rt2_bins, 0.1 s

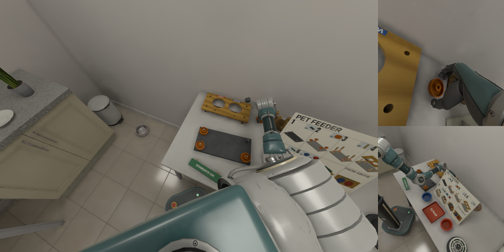R 389 -643 23, -19 -8 -98, 41 -91 -1, 62, tips 15 7 124, 24 84 125, 6 85 125, -10 41 66, -21 39 60. Base. Camera 115 -29 726, 47 -17 -86, -35 -94 0

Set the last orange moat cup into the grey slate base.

0 128 128 127 128 128 128 111 128 128 128 128 127 128 128 127 128 128 128 128 128 128 128 128 128 128
